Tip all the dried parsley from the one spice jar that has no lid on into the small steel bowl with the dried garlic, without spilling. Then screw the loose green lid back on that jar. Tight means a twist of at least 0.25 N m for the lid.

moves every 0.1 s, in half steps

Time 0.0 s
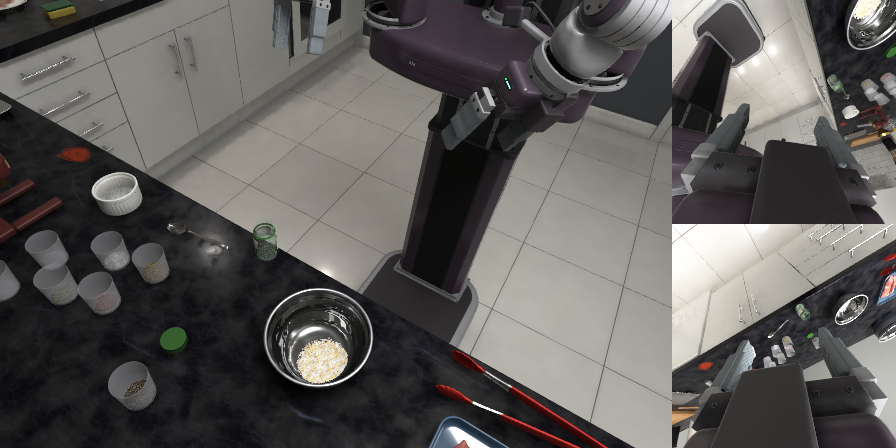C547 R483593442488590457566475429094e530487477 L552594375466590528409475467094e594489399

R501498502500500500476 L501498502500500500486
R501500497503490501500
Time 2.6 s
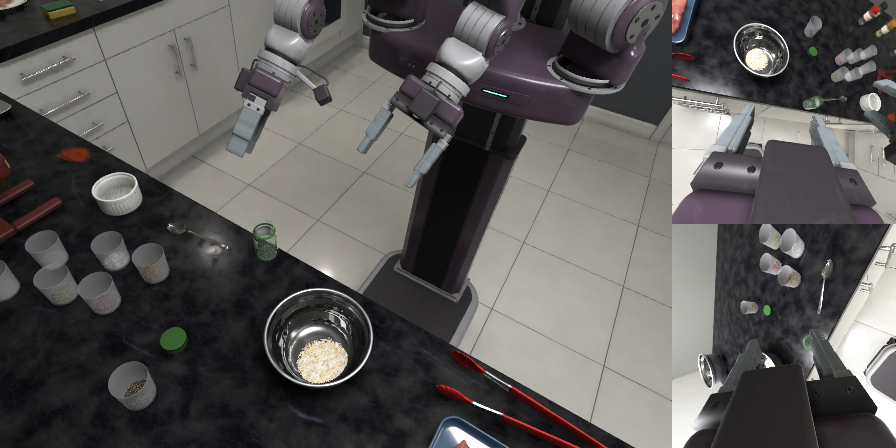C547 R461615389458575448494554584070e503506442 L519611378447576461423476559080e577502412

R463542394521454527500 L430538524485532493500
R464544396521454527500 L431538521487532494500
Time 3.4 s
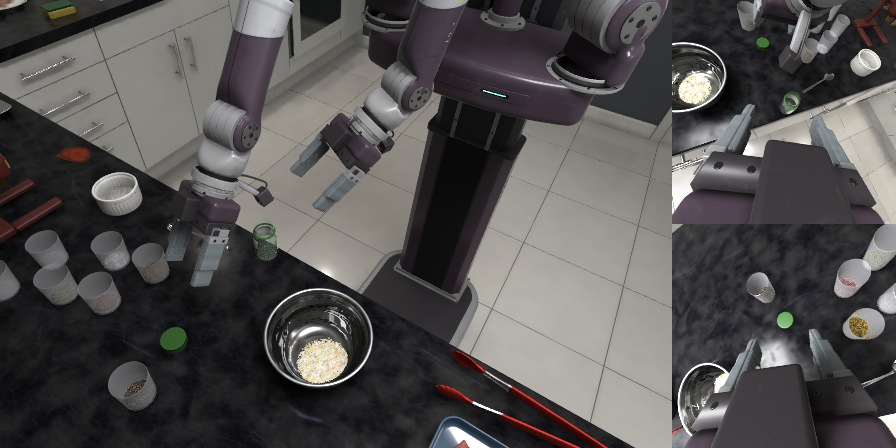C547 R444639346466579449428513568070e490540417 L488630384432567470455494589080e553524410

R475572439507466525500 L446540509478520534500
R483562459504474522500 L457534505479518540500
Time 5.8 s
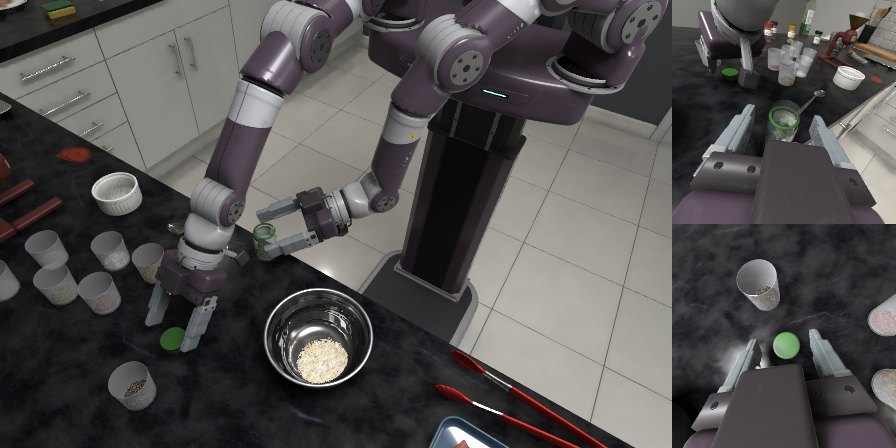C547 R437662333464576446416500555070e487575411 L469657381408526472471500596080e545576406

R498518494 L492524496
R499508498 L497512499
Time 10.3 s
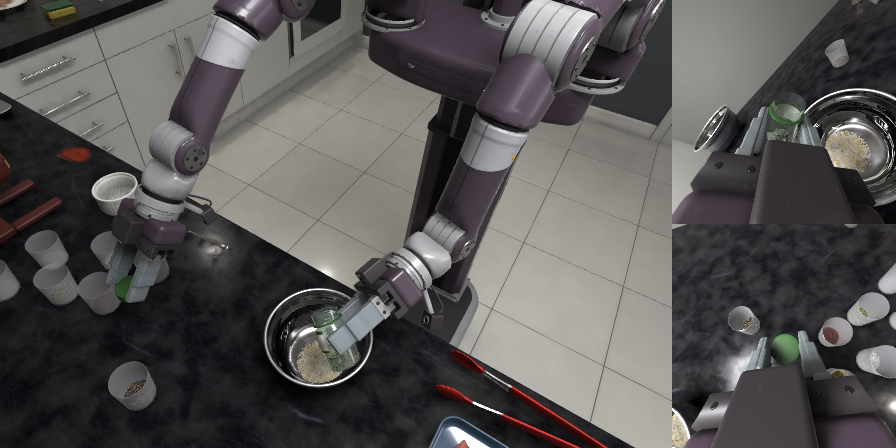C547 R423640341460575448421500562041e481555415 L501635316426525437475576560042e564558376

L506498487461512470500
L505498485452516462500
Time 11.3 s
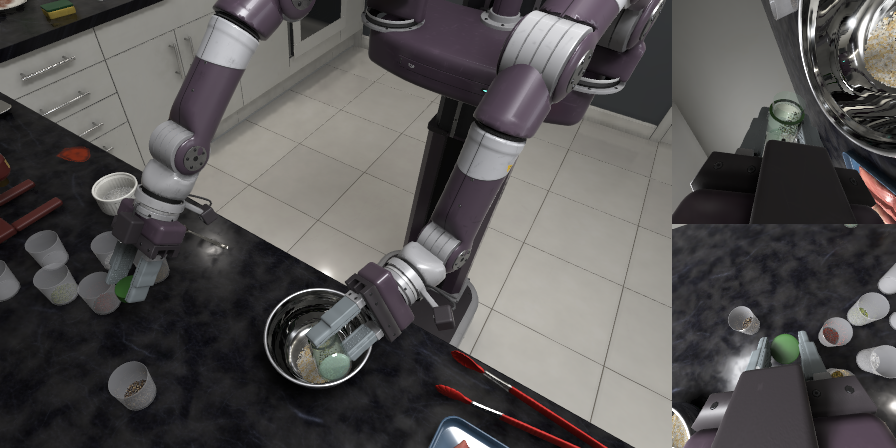C547 R423640341460575448421500562041e481555415 L499636313426523437550582472042e563561375

L489500510464510473500
L490500512464510473500
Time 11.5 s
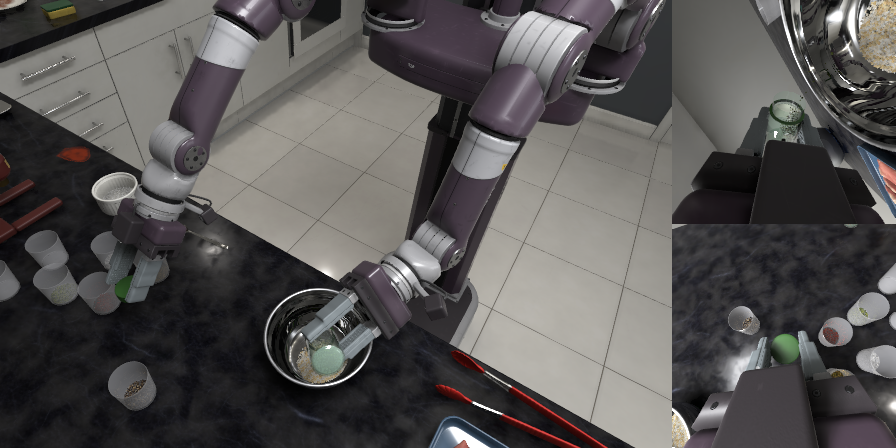C547 R423640341460575448421500562041e481555415 L497636314426523437557571459042e562562376

L488500515465510475500
L488502515465510475500
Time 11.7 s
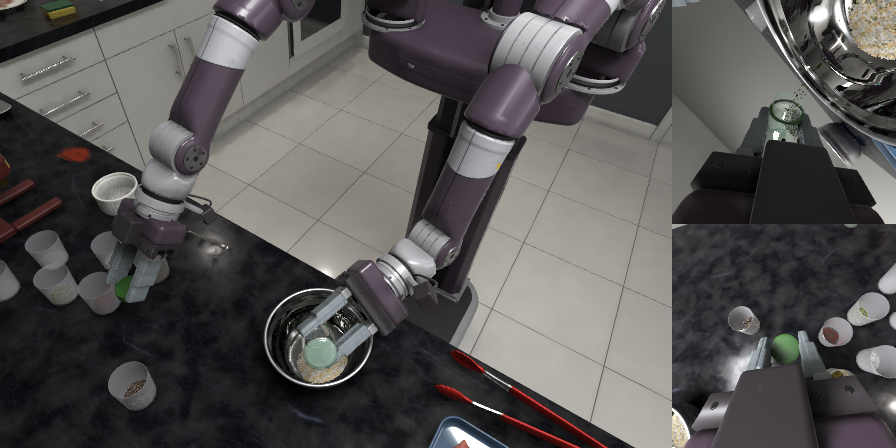C547 R423640341460575448421500562041e481555415 L496636315426522437561562451042e562562377

L487502516464510473500
L487502518467510474500
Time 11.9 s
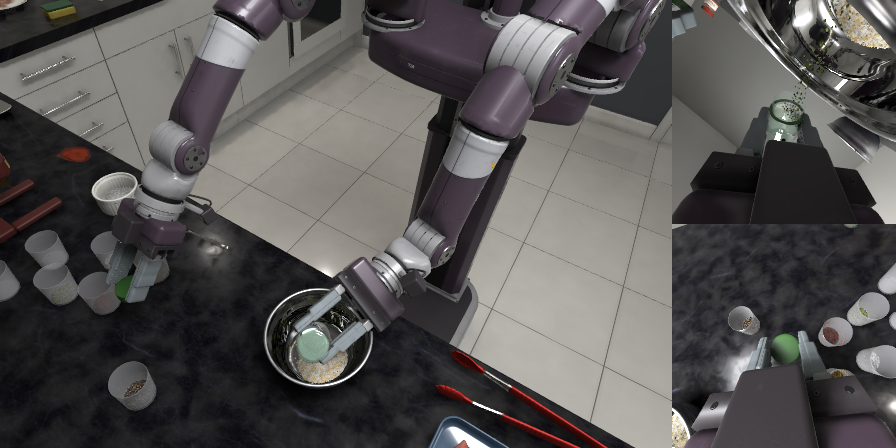C547 R423640341460575448421500562041e481555415 L494637316426522437564549441042e561563378

L489502517470508477500
L492502514474506482500
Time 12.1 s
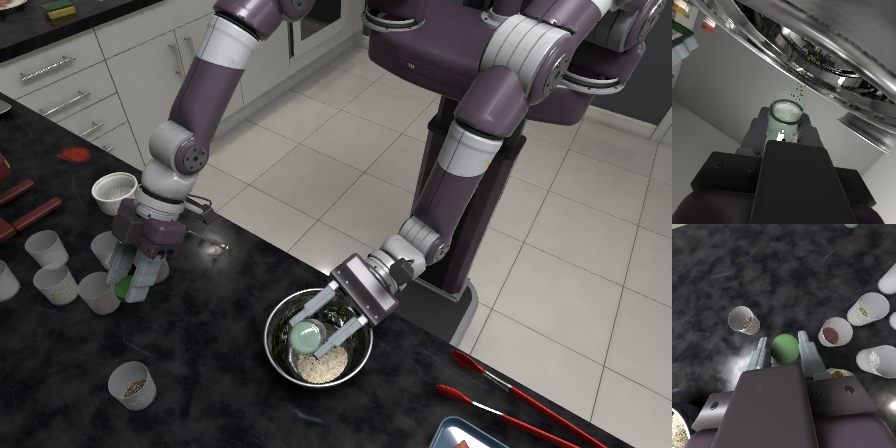C547 R423640341460575448421500562041e481555415 L492638318426521437567531432042e560564379

L495500508486504490500
hold
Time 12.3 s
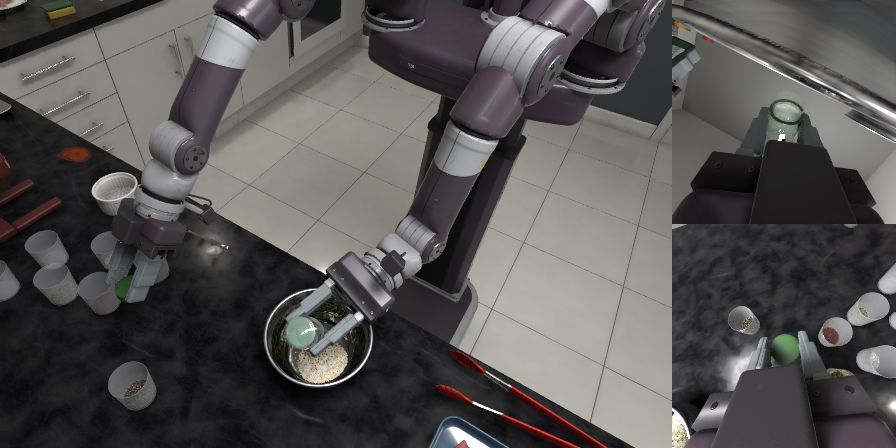C547 R423640341460575448421500562041e481555415 L491638319425521437567524429042e559565380

L503496501500500500500
hold
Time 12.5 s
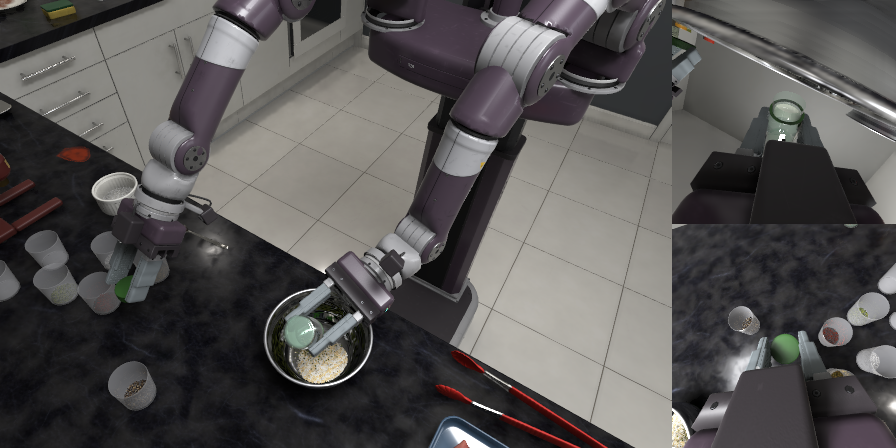C547 R423640341460575448421500562041e481555415 L491638319425521437567524429042e559565380

hold
hold
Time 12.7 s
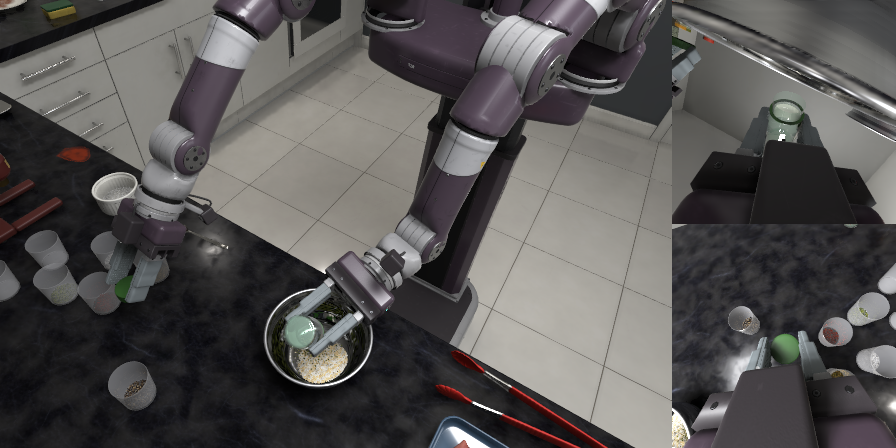C547 R423640341460575448421500562041e481555415 L492638319425521437567524429042e559564380

L495496517518498513500
L489494534536498527500
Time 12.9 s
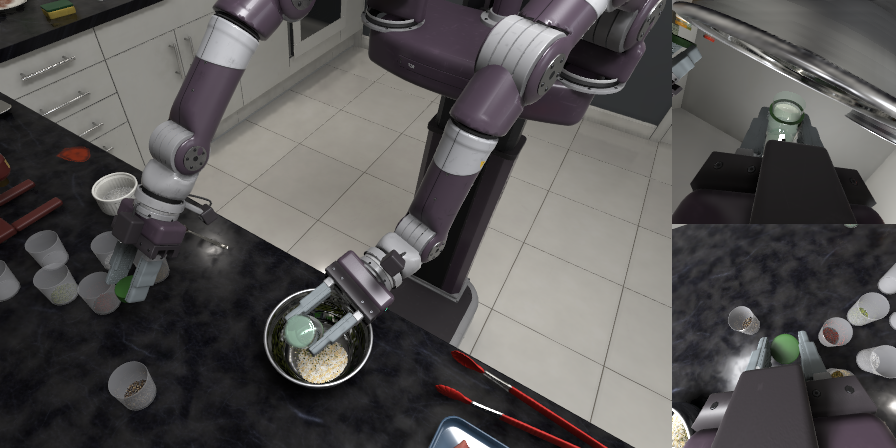C547 R423640341460575448421500562041e481555415 L491638320425521437566530431042e559564380

L482494549555496539500
L476492562569494547500
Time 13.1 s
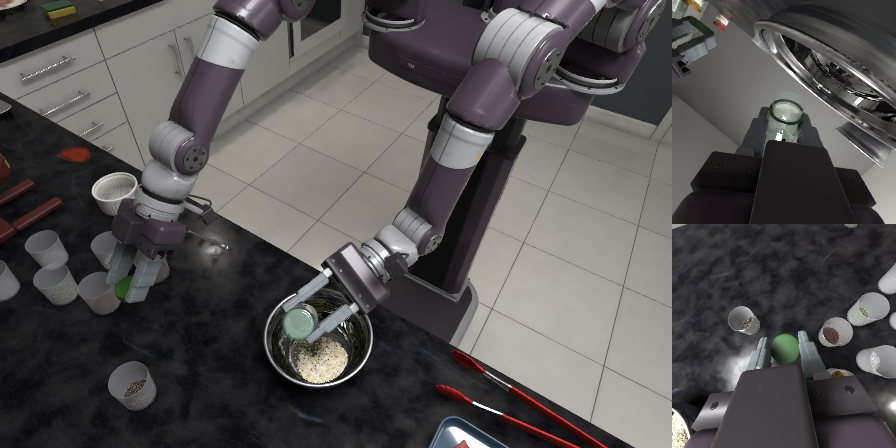C547 R423640341460575448421500562041e481555415 L489637325423522440561552440042e558562382

L474492569576492551500
L471490572581492551500
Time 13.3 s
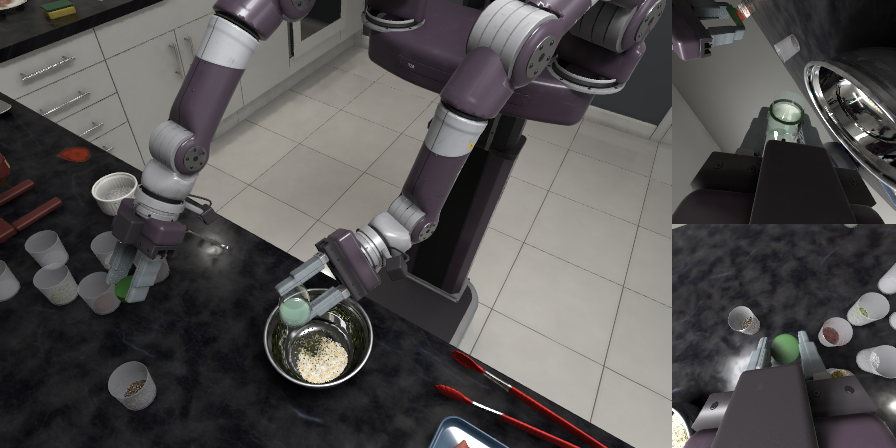C547 R423640341460575448421500562041e481555415 L486637333421523444550577461042e556560385

L470492575583492552500
L470494575587492551500
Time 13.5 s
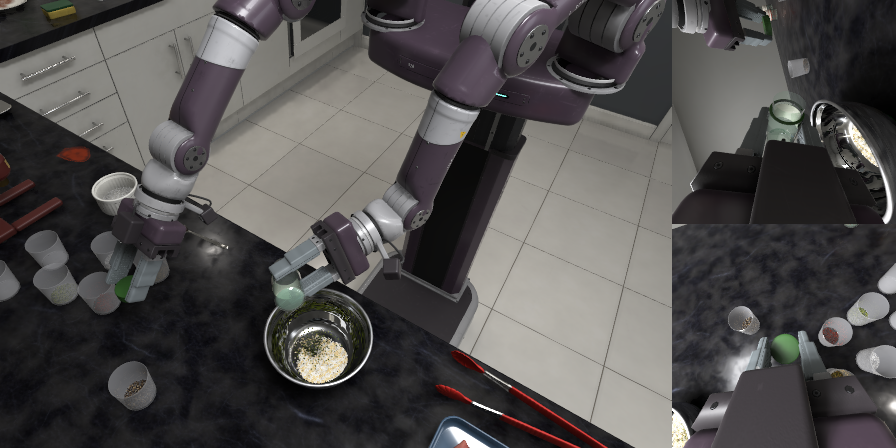C547 R423640341460575448421500562041e481555415 L482636341418524448534593490042e554559389

L471494577588492546500
L470496579587492545500
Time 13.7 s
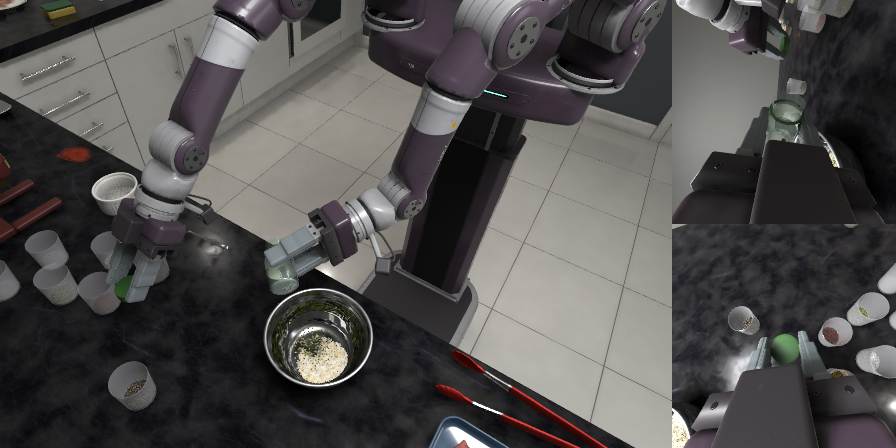C547 R423640341460575448421500562041e481555415 L479636349415525453516596522042e552558392

L469498582588492542500
L467502585589492539500
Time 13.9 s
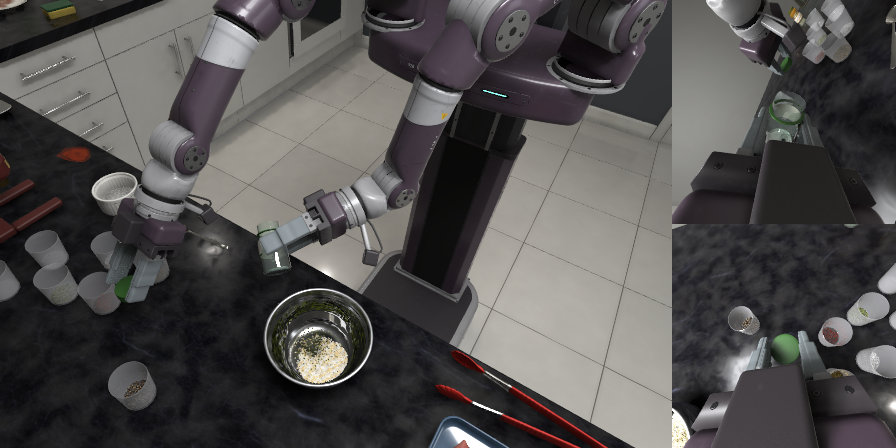C547 R423640341460575448421500562041e481555415 L476636355413525457504589545042e550557396

L467516585593490538500
L472526579587490534500
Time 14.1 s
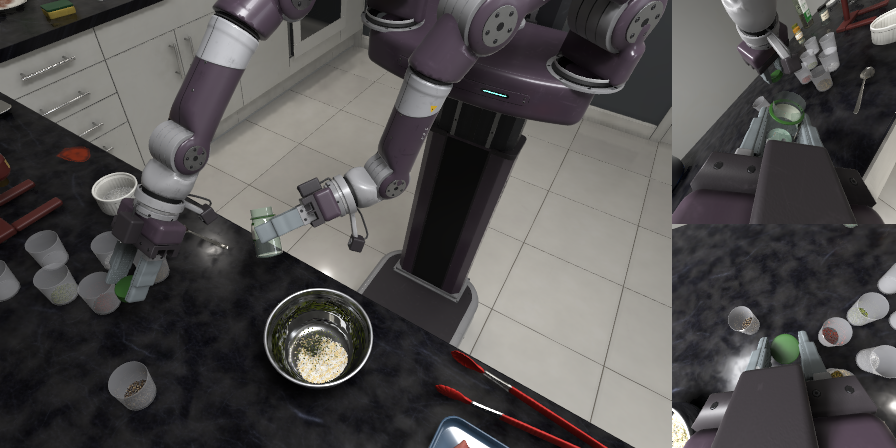C547 R423640341460575448421500562041e481555415 L471637367411526463486562577042e548558400

L484520549554496520500
L496506518
